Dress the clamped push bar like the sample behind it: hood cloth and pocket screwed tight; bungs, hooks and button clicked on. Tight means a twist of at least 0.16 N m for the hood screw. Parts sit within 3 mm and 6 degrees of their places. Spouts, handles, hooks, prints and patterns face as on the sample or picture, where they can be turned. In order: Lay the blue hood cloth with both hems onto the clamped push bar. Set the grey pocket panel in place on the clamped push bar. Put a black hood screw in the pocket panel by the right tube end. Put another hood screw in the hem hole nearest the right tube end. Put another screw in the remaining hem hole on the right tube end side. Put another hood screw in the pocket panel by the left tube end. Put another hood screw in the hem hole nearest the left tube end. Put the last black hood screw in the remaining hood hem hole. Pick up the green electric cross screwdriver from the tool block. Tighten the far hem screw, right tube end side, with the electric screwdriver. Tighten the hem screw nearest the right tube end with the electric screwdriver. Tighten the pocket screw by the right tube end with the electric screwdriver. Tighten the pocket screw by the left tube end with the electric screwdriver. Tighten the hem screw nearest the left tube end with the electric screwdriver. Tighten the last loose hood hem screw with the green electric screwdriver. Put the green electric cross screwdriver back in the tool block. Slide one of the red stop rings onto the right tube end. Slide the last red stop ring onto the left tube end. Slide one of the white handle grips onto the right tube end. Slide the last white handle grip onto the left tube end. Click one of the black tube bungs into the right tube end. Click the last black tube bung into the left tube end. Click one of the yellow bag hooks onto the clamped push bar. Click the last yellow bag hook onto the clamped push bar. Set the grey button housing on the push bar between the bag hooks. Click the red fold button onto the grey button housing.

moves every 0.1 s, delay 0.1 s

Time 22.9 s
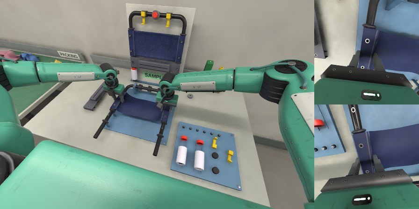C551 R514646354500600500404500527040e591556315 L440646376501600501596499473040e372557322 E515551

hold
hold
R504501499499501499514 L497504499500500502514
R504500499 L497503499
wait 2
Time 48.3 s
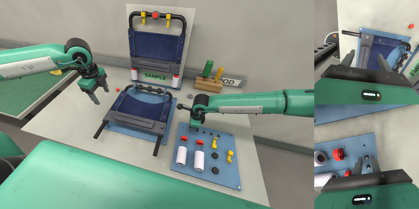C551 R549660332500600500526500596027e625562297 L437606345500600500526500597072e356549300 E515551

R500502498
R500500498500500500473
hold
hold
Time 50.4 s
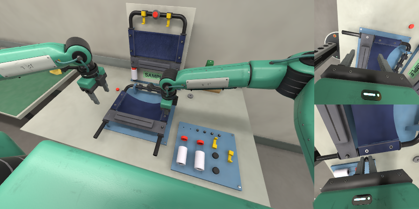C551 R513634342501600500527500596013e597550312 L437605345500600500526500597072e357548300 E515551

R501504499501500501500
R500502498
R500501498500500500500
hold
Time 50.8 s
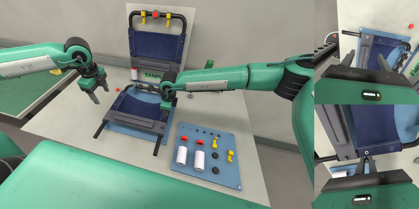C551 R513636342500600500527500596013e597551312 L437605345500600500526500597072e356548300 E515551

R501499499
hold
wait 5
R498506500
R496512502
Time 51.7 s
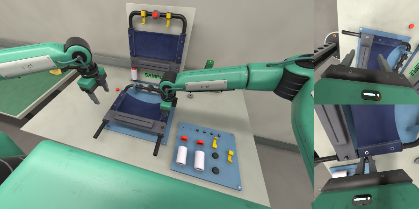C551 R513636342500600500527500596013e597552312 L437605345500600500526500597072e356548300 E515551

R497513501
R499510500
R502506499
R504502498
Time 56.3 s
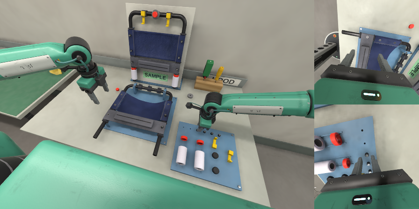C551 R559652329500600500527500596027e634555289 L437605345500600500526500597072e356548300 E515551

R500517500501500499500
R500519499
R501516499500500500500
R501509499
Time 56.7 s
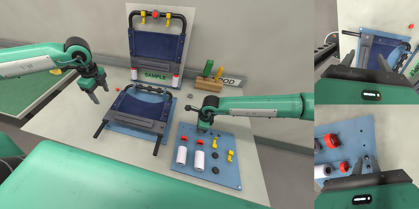C551 R559659329500600500527499596027e632560291 L437605345500600500526500597072e356548300 E515551

hold
R500500499500500500473
hold
hold
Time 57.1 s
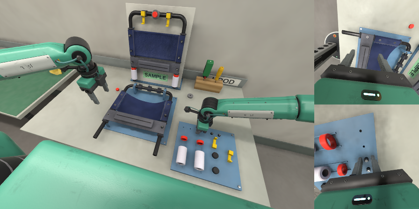C551 R559661329500600500527500596019e632561291 L437605345500600500526500597072e356548300 E515551

R501500499
hold
hold
R500489499
R496478502
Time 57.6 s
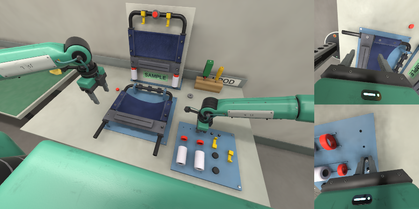C551 R559661330500600500527500596013e632561291 L437605345500600500526500597072e356548300 E515551

R484473513
R472473523e476487521
R466474528
R465475530
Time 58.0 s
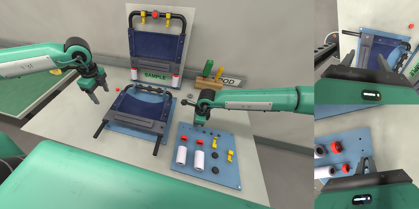C551 R550650337501600500527500596013e624555298 L437605345500600500526500597072e356548300 E515551

R465475530
R465474529
R465474529
R466476529
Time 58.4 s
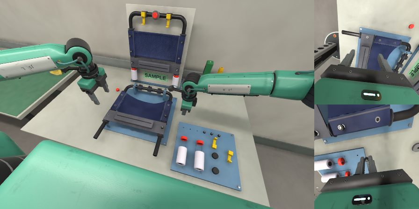C551 R536640349501600500527500596013e613553305 L437606345500600500526500597072e356548300 E515551

R467479528
R471485524
R481498516
R491510508
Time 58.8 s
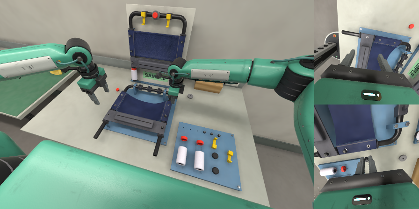C551 R521631362501600500527500596013e596552313 L437606345500600500526500597072e357548300 E515551

R497512503
R500508500
R501504499
R500502498
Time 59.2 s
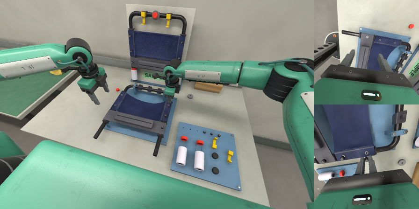C551 R519636364501600500527500596013e594555313 L437606345500600500526500597072e356548300 E515551

hold
hold
R501499499
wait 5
R499506500
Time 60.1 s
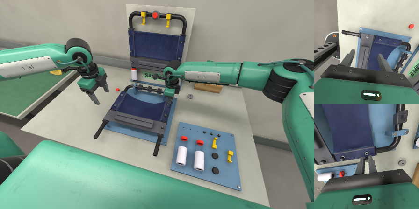C551 R519637364501600500527500596013e594555313 L437606345500600500526500597072e356548300 E515551

R498512501500500501500e494507502 Le502500502
R498513500
R500510499
R503506498
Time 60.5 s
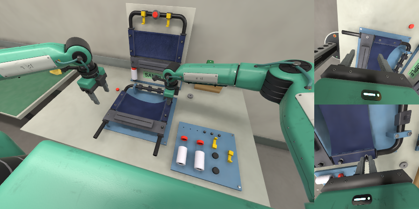C551 R518641364500600500527500596013e592557314 L437605345500600500526500597072e356548300 E515551

R504503498
R502503499
R500503499
hold
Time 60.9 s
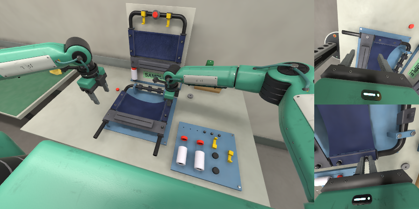C551 R519643364500600500527500596013e593558314 L437605345500600500526500597072e356548300 E515551

hold
R501500499500500500515
R501499499
hold
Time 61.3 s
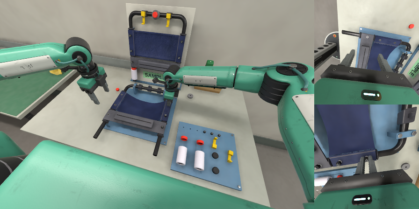C551 R519643364500600500527500596027e592558314 L437605345500600500526500597072e356548300 E515551

hold
hold
hold
hold
R501489498
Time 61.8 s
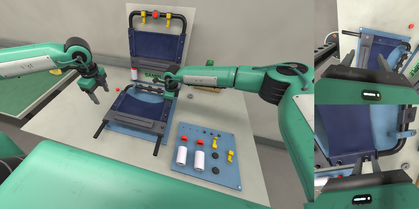C551 R519643364500600500527500596027e593558314 L437605345500600500526500597072e356548300 E515551

R504479496
R515477487500503500500
R527482478500506500500
R536490472500507500500
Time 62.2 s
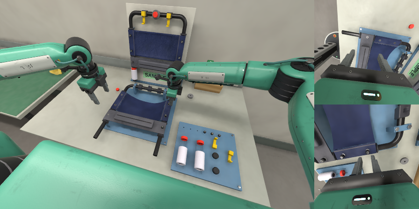C551 R523635361500600500530500595027e597553312 L437605345500600500526500597072e357548300 E515551

R540498469500507500500
R541500469500507500500
R541501468500507500500e540493475
R540501468500507500500e537494474
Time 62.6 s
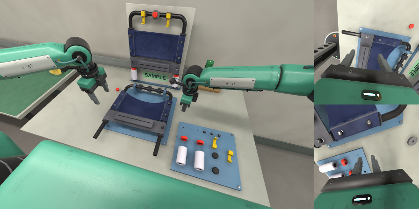C551 R540634348500600501540500592027e615549303 L437605345500600500526500597072e356548300 E515551

R540500468499507500500e536496472
R540501468499507500500e536496469
R541501468500507500500
R541500469500507500500
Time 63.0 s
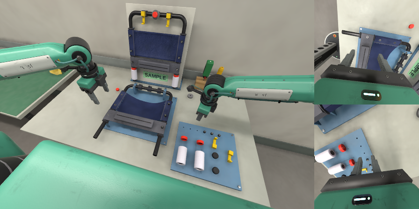C551 R560635332499600501551500586027e636546286 L437605345500600500526500597072e356548300 E515551

R541501468499508500500
R540501468499508500500
R541501468500507499500e529500456
R541501468500507499500e526500454 Le501502502
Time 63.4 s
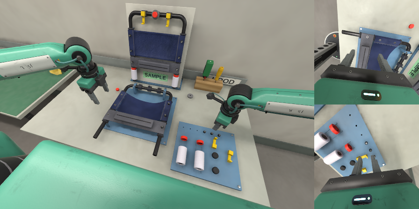C551 R576635320499600500560500580027e647547272 L437605345500600500526500597072e356548300 E515551

R539501469500507500500e523502452
R536501471499506500500
R532500475499506500500
R524500481500504500500
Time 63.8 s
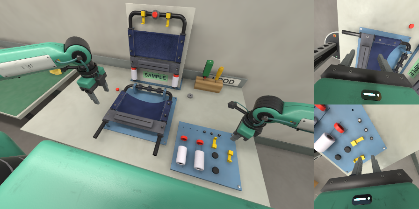C551 R593635308499600500567500574027e657548250 L437604346500600500526500597072e356548300 E515551

R516500486500503499500
R508500493
hold
hold
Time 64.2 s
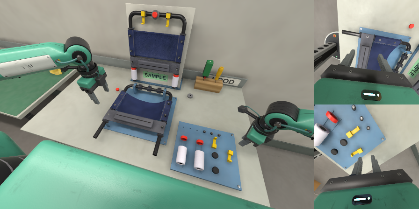C551 R599636303500600500570500571027e661550239 L437605346500600500526500597072e356548301 E515551

hold
B500500501
B500500508
B500500521
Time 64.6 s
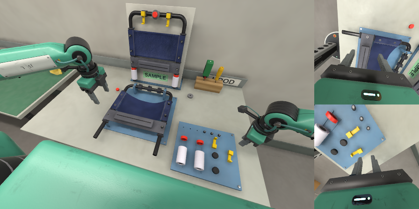C551 R599636303500600500570500571027e661550239 L437605346500600500526500597072e356548301 E515551

B500500535
B500500547
R499499499 B501500557
B501500566
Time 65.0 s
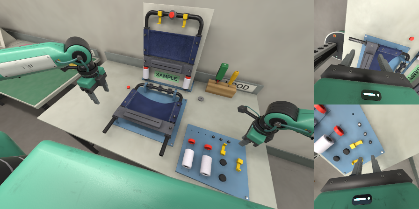C551 R599636303500600500570500571027e661550239 L437605346500600500526500597072e356548301 E515551

B500500570
B500500571
B500500568
B500500562
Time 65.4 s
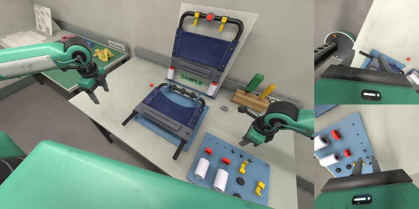C551 R599636303500600500570500571027e661550235 L437605345500600500526500597072e358548304 E515551

B500500554
B500500543
B500500529
B500500516
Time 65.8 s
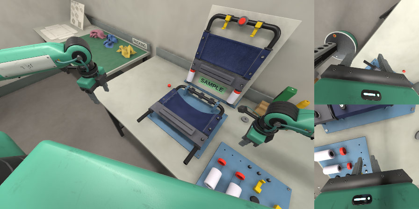C551 R599636303500600500570500571027e661549239 L437605346500600500526500597072e356548300 E515551

hold
hold
hold
hold
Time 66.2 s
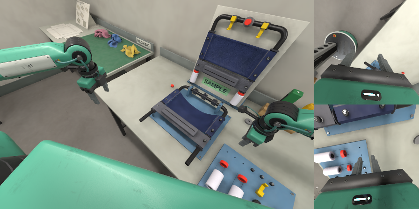C551 R599636303500600500570500571027e661550239 L437605346500600500526500597072e356548300 E515551

R500500498
R504504490
R510509481
R517515469
R521520462
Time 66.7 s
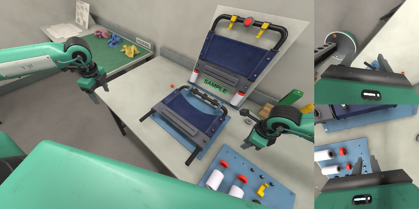C551 R601638299500600500570500571027e662551234 L437605345500600500526500597072e356548300 E515551

R521521460e504518452
R519518465
R513515474
R508513483
